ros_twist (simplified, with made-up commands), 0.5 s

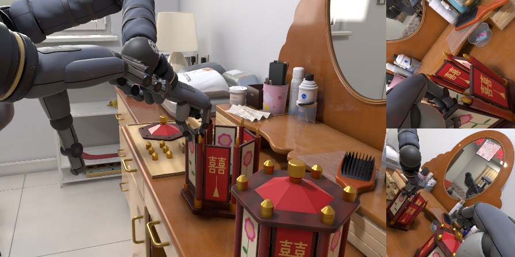R 401 -330 322, 34 37 -86, 58 64 50, 96, tips 15 -12 123, 21 106 124, 4 106 125, -13 107 122, -28 104 102. L 526 39 175, 2 23 -97, -97 -24 -8, 1, tips 15 -38 124, 24 -53 126, 6 -54 124, -10 -43 56, -22 -42 51. Base. Camera 464 -749 462, 7 94 -32, 100 -7 1

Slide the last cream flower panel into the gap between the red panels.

right_twist: {linear: {x: 0.000, y: 0.000, z: 0.000}, angular: {x: 0.00, y: 0.00, z: 0.00}}
right_gripper: {position: 0.096}
right_thumb: {thumb_x: 0.000, thumb_y: 0.000, thumb_z: 0.000}
right_index: {index_x: 0.000, index_y: 0.000, index_z: 0.000}
right_middle: {middle_x: 0.000, middle_y: 0.000, middle_z: 0.000}
right_ring: {ring_x: 0.000, ring_y: 0.000, ring_z: 0.000}
right_little: {little_x: 0.000, little_y: 0.000, little_z: 0.000}
left_twist: {linear: {x: 0.000, y: -0.001, z: -0.012}, angular: {x: 0.00, y: 0.00, z: 0.00}}
left_gripper: {position: 0.000}
left_thumb: {thumb_x: 0.000, thumb_y: 0.000, thumb_z: 0.000}
left_index: {index_x: 0.000, index_y: 0.000, index_z: 0.000}
left_middle: {middle_x: 0.000, middle_y: 0.000, middle_z: 0.000}
left_ring: {ring_x: 0.000, ring_y: 0.000, ring_z: 0.000}
left_little: {little_x: 0.000, little_y: 0.000, little_z: 0.000}
cmd_vel: {linear: {x: 0.000, y: 0.000}, angular: {z: 0.000}}
